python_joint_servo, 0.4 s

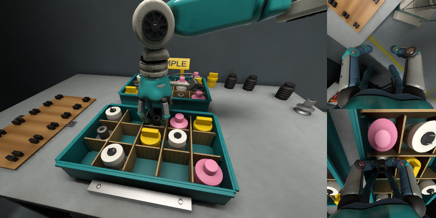R joints 70 38 -80 104 75 -80 -23, 402 -117 57, 0 0 -100, -22 98 0, 24, tips 0 -17 123, 19 0 123, 0 20 123, -17 0 122. L joints 74 86 -74 118 -83 80 -72, 391 365 198, 1 0 -100, -50 -87 0, 56, tips 0 35 123, 35 0 123, 0 -34 123, -35 0 123. Torso joints 521. Base. Head -23 37. Camera 156 -34 279, 74 -31 -60, -39 -92 0
right.servo_j([1.215, 0.665, -1.389, 1.809, 1.306, -1.401, -0.397])
right.gripper.move(0.024)
right.move_thumb(0.000, -0.017, 0.123)
right.move_index(0.019, 0.000, 0.123)
right.move_middle(0.000, 0.020, 0.123)
right.move_ring(-0.017, 0.000, 0.122)
left.servo_j([1.295, 1.508, -1.293, 2.065, -1.457, 1.400, -1.258])
left.gripper.move(0.056)
left.move_thumb(0.000, 0.035, 0.123)
left.move_index(0.035, 0.000, 0.123)
left.move_middle(0.000, -0.034, 0.123)
left.move_ring(-0.035, 0.000, 0.123)
torso.move(0.521)
base.move(0.000, 0.000, 0.000)
head.move(-0.401, 0.641)

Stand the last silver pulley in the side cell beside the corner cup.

right.servo_j([1.225, 0.674, -1.381, 1.820, 1.319, -1.411, -0.395])
right.gripper.move(0.045)
right.move_thumb(0.000, -0.032, 0.123)
right.move_index(0.032, 0.000, 0.123)
right.move_middle(0.000, 0.032, 0.123)
right.move_ring(-0.034, 0.000, 0.122)
left.servo_j([1.285, 1.503, -1.299, 2.065, -1.468, 1.389, -1.256])
left.move_index(0.034, 0.000, 0.123)
torso.move(0.526)
